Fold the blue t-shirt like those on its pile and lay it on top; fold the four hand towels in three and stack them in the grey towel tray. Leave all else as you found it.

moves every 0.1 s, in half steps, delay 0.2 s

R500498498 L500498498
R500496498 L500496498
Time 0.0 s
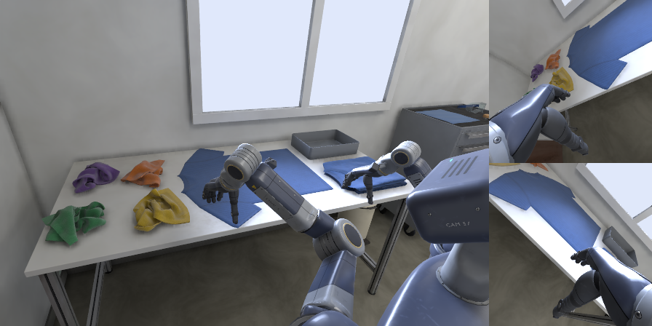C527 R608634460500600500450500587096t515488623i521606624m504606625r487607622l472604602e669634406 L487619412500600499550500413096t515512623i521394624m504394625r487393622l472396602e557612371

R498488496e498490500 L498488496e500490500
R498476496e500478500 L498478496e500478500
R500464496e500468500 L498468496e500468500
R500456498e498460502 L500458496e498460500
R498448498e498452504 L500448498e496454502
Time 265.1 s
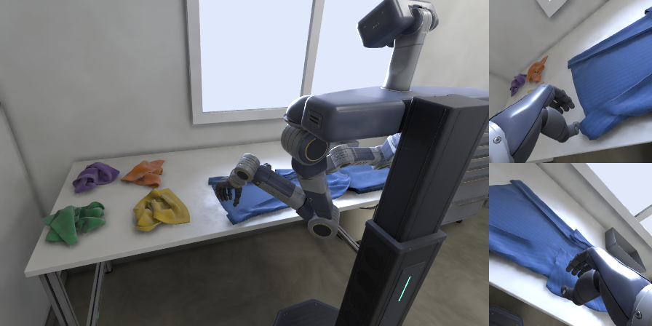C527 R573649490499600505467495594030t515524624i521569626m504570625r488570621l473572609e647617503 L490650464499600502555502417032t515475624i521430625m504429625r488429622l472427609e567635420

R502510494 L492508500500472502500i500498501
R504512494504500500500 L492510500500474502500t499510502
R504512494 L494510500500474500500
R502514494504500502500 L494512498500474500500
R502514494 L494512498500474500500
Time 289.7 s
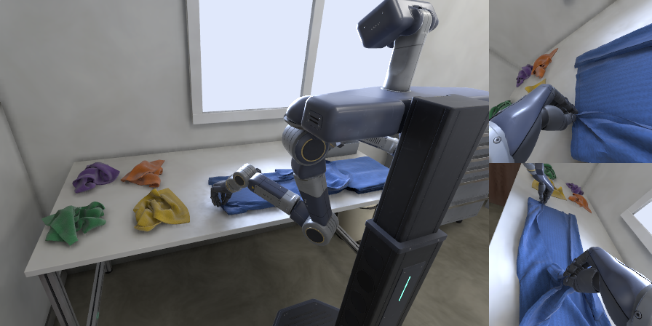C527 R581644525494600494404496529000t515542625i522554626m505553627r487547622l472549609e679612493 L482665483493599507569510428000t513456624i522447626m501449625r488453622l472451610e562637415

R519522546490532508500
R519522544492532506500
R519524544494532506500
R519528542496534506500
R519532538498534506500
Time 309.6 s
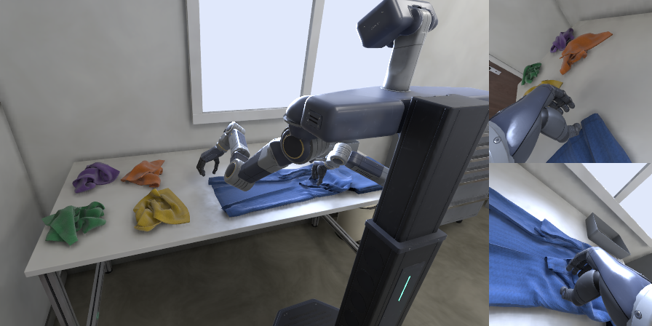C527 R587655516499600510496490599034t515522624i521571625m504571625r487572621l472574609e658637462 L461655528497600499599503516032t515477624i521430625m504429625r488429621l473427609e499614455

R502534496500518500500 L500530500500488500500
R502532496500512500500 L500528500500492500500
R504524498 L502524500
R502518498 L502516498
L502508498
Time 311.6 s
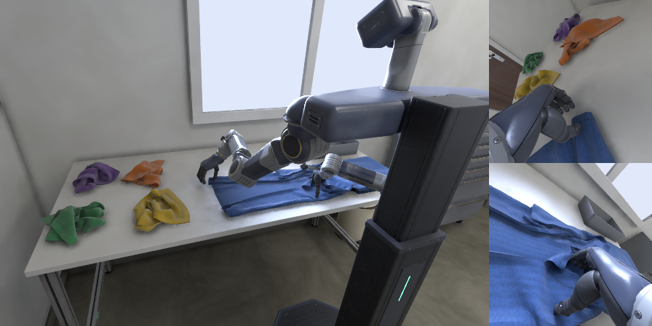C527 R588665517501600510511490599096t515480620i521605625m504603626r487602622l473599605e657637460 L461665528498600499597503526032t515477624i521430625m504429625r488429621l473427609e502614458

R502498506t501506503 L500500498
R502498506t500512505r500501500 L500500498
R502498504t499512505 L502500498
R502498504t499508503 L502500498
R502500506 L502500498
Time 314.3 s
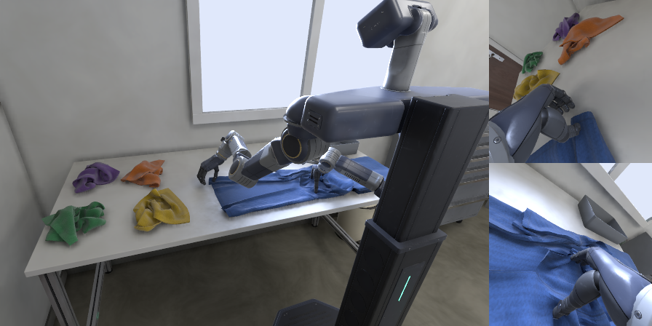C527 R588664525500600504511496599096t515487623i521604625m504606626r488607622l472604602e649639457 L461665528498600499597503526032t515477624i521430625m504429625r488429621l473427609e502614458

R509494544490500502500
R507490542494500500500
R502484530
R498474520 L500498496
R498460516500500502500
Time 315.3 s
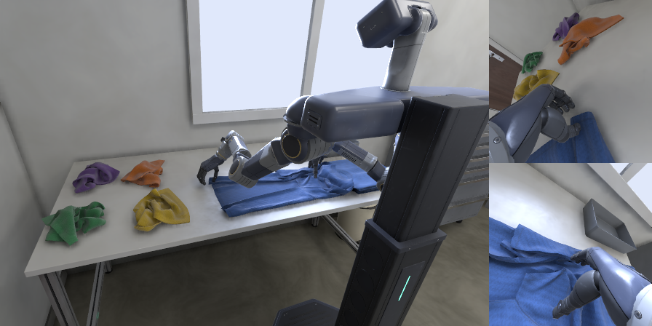C527 R588653539500600495501505600096t515487623i521604625m504606626r488607622l472604602e652632481 L461666528498600499597503526032t515477624i521430625m504429625r488429621l473427609e502614458

hold
hold
R494490502502486500500t500508502i500492501m500492500r500492500l500494503
R486484508502470500500t500512502i500488501m500488500r500488500l500492505
R480482510502466502500t500513501m500489500r500489500l500492504e514486522
R478484508504468502500t500511500i500495498m500489500r500489500l501488504e512484524
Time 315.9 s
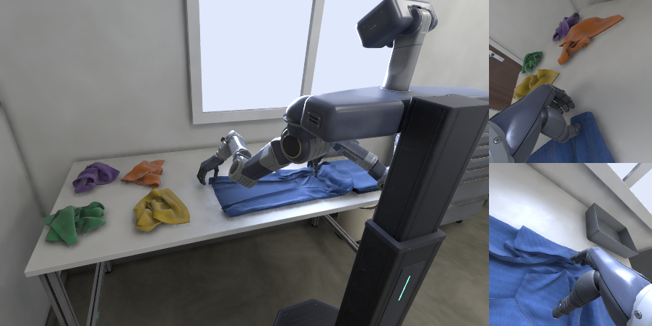C527 R587651540500600496493504600093t515492624i521598627m504601626r488602622l472601604e653631482 L461666528498600499597503526032t515477624i521430625m504429625r488429621l473427609e502614458

R478486506504468502500t500510500i500494499m500488500r500488500l501492503
R476486506502466502500t500511500i500490500m500488500r500489500l500488502
R474488508502466500500t500511500i500489500m500488500r500488500l500486501
R474490508504468500500t500509500i500489500m500488500r500488500
R476494510504468502500t500509500m500494500r500495500l500497500
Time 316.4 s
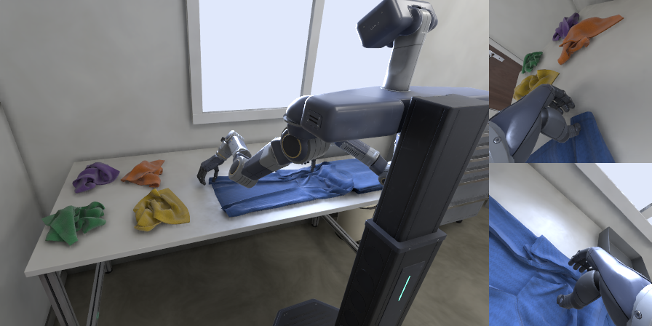C527 R580647542500600498461502592057t515511625i521583626m504582626r488583622l472583610e655627488 L461666528497600499597503526032t515477624i521430625m504429625r488429621l473427609e502614458

R476496510502468502500t500502500i500494500m500496500r500496500l500498500
R478496510502468502500t500503500
R478498512502468502500t500503499i500497499m500498499
R480500514500468502500t501514497i500493498m500496498
R480500514500466502500t500502500i500499500m500499500
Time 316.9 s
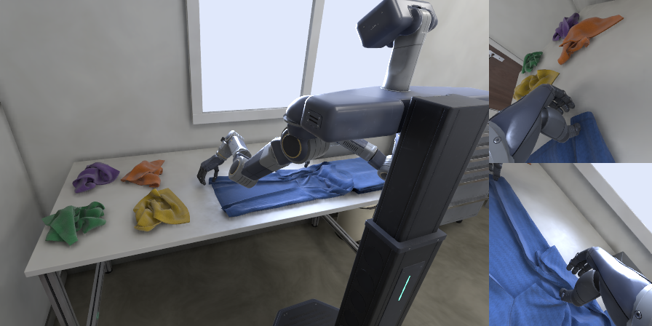C527 R573646546500600500435500576038t515519625i521573626m504572626r488573622l472575610e656623494 L461666528497600499597503526032t515477624i521430625m504429625r488429621l473427609e502614458

R478500512500466502500i500502501m500501501e500474530
R478500512500468502500
R480500514502468500500
R480500516502466500500t500499500
R478500516500466502500
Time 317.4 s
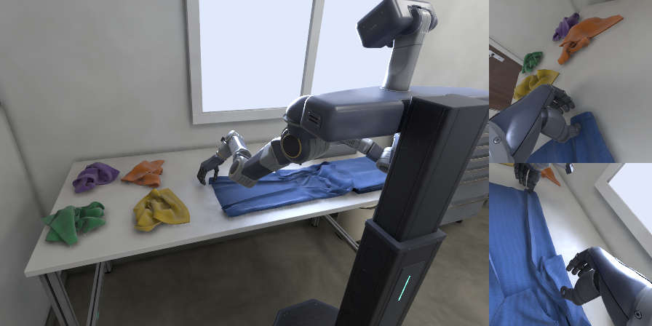C527 R567647550499600500414499552034t515523625i521572626m504572625r488573622l472575610e655617501 L461666528497600499597503526032t515477624i521430625m504429625r488429621l473427609e502614458

R478500516500468502500
R480500514500470502500
R480502512500472502500
R484502510502478502500
R490502508502484500500
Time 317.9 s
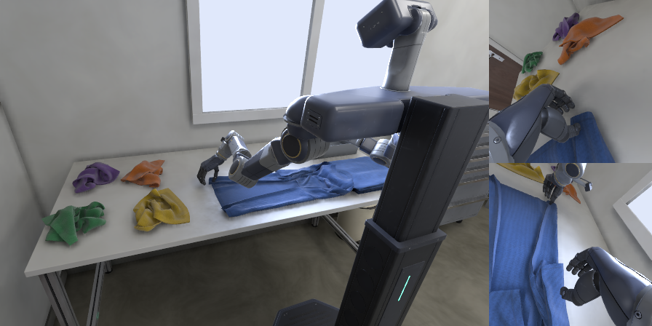C527 R561647555498600499403498523035t515522624i521572626m504572625r488573622l472575610e649611508 L461666528497600499597503526032t515477624i521430625m504429625r488429621l473427609e502614458

R496498504500492500500
hold
hold
hold
R502500498
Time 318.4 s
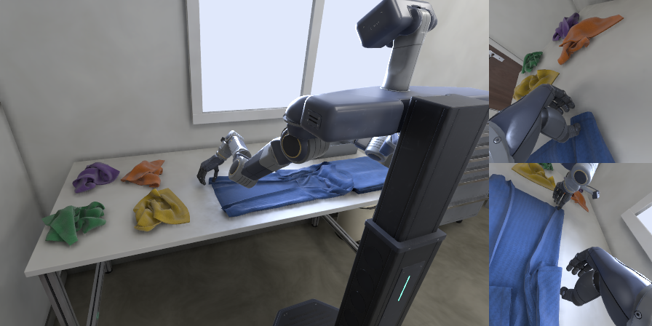C527 R559648556498600500401498513035t515522624i521572626m504572625r488573622l472575610e647609510 L461666528498600499597503526032t515477624i521430625m504429625r488429621l473427609e502614458

R500500498
R492502500500502500500
R480506500500506498500
R470510500500508496500
R464514503500510494500
R466520503500512494500
R470524500502514494500
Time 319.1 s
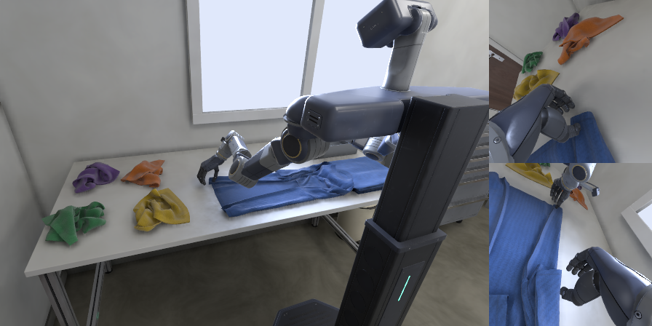C527 R554650557500600499402500518035t515522624i521572626m504572625r488573622l472575610e641608511 L461666528497600499597503526032t515477624i521430625m504429625r488429621l473427609e502614458

R480528498500512496500e478494504
R488528498500508496500
R494532498
R498534496
R500528496
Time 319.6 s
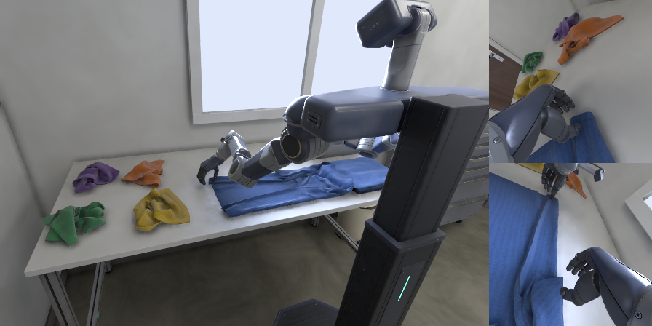C527 R547657558505600499404505528035t515522624i521572626m504572625r488573622l472575610e635608511 L461666528498600499597503526032t515477624i521430625m504429625r488429621l473427609e502614458

R502520498
R502510498
hold
hold
hold
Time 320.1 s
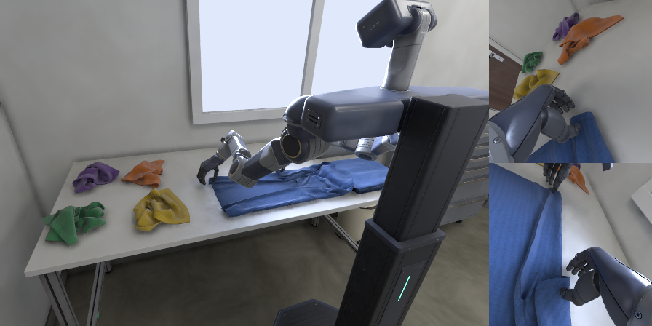C527 R547663557505600499404505528035t515522624i521572626m504572625r488573622l472575610e635609510 L461666528498600499597503526032t515477624i521430625m504429625r488429621l473427609e502614458

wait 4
R502502498
R502506498t500499500
R502508498
R502506498
hold
R500500498
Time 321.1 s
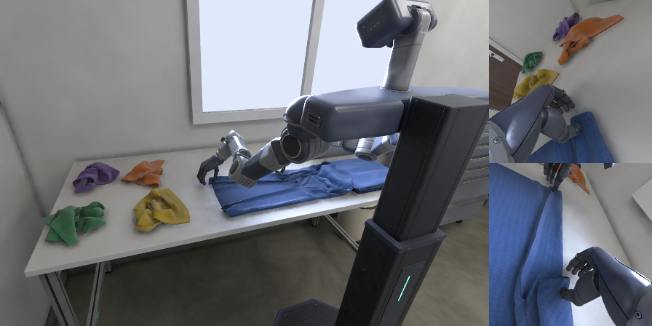C527 R547665557505600499404505528035t515521624i521572626m504572625r488573622l472575610e635610510 L461666528498600499597503526032t515477624i521430625m504429625r488429621l473427609e502614458

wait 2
R502498498
Rt500501500
hold
R502502498 L502500498
R502504498 L502502498
R502504498 L502502498
R502504498 L500502498
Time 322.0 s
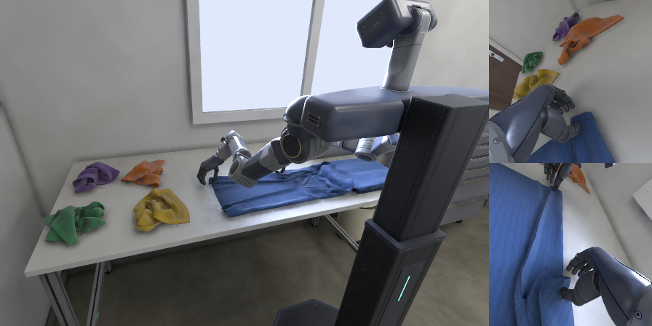C527 R547666557505600499404505528035t515522624i521572626m504572625r488573622l472575610e634610510 L461666528498600499597503526032t515477624i521430625m504429625r488429621l473427609e502614458

R502504498 L500502498
L502502498
R502504498 L502502498
L502504498
Rt501499500
R502504498 L500504498
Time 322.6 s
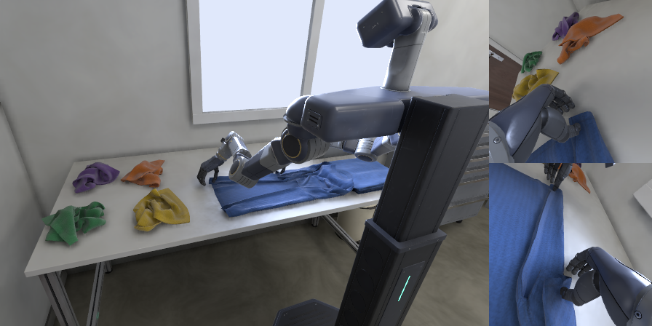C527 R547666557505600499404505528035t515522624i521572626m504572625r488573622l472575610e634610509 L461667528498600499597503526032t515476624i521430625m504429625r488429621l473427609e502614458

R500506498
Lt500501500
R502504498
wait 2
R504504498t500505500i500494500m500495500r500494500l500496500 L502504498t500496500i500504500m500505500r500505500l500505500
R506504498 L506504498
R506504498i500494500m500494500r500494500l500496500 L506504498i500504500m500505500r500505500l500505500
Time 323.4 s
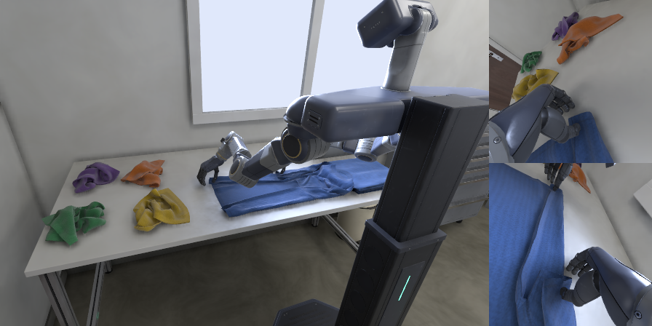C527 R547666557505600499404505527033t515522624i521570626m504571626r488571622l472574610e634610509 L461667528498600499597502526031t514476624i521431625m504431625r488430621l473428609e502614458

R506506496t500504500i500494500m500494500r500494500l500495500 L506504498t501497500i500504500m500505500r500505500l500505500
R506506496t500504500i500494500m500494500r500494500l500495500 L506504498t501497500i500504500m500505500r500505500l500505500
R508504496t500504500i500494500m500494500r500494500l500494500 L506504498i500505500m500505500r500505500l500505500
Rt500505500i500494500m500494500r500494500l500494500 L506504498t500498501i500505500m500505500r500505500l500505500
R506506498t500504500i500494500m500494500r500494500l500494500 L506504498t500498501i500505500m500505500r500505500l500505500
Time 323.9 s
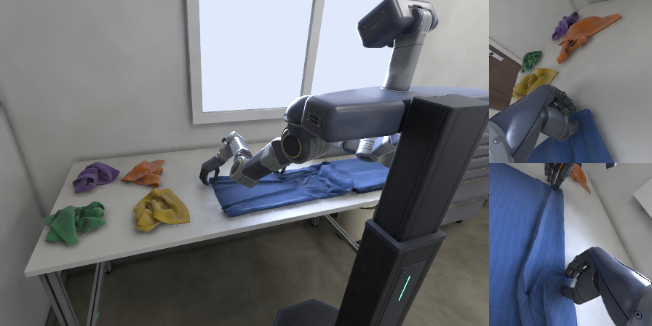C527 R548666557505600499404505527018t515527624i521560626m504561626r488561622l472566610e635611509 L463667529498600499597503526017t515470624i521438625m504439625r488439622l472437609e503614458

R508506498t500505500i500493500m500494500r500494500l500494500 L508504500t500497501i500505500m500505500r500505500l500505500
R508506496t500505500i500493499m500494499r500494500l500494500 L508506500t500496500i500505500m500505500r500505500l500505500
R508506496t500505500i500493498m500494499r500494499l501494500 L506506498t500496500i500505500m500505500r500505500l500505500
R506506496t500506500i500494499m500494500r500494499l501494500 L506504498t500496500i500506500m500505500r500505500l500505500
R506506496t500506500m500495500l500494499 L506504498t500496500i500506499m500505500r500505500l500505500
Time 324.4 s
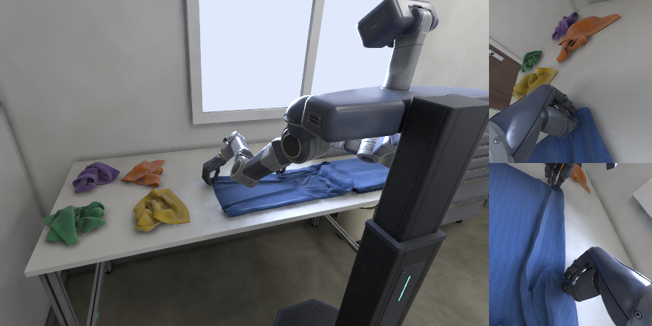C527 R550666557505600499404505528003t515533625i521550625m504552625r488551622l472556610e637612509 L464667529497600499597503526004t515464624i522445626m504447626r487447622l472445609e503614458

Rt500503499i499500500m500499499l500495499 Lt500496500i499508498m500506499r500505500l501504500
Rt502520493i498490496m501494496 Lt500495500m500505499r500503500
R504506498t504535483i498481491m501489494 Lt500498499i499502499m500503498
Rt507545475i498475487m501486493 Lt502481493i499512496m501508496
Ri498475487 Lt504466483i498521491m502512494
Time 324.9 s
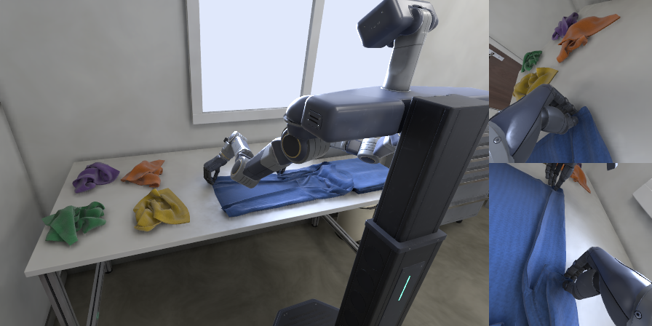C527 R550666556505600499404505527000t515536625i520550625m503549625r488547621l472549609e637612508 L465667529497600499597503526000t515462625i521448626m503450627r487453622l473451609e504614458

R502506498 Lt506457474i497526486m502515491
Rt506543475i497474486m501486492 Lm501515491
hold
Li497525487
L502502498t506461476
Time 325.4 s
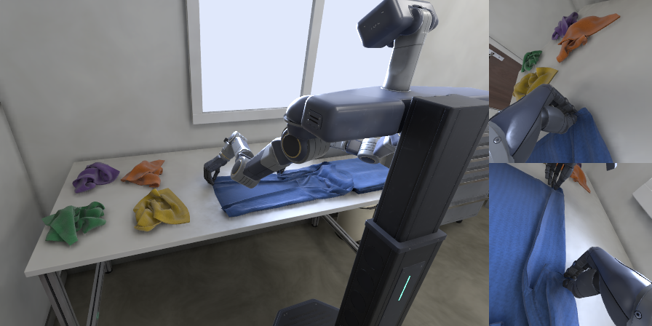C527 R550666556505600499404505528000t515538624i522551626m504548626r488547621l472549609e637612508 L465667529497600499597503526000t515457623i521450626m504451626r487453622l473451609e504615458

hold
R502496498 L502496498
R504480498 L502484496502498500500
R504466496 L502476492
R506460494500496502500i496473486 L504476490
R510462492500492502500 L506478486500500502500
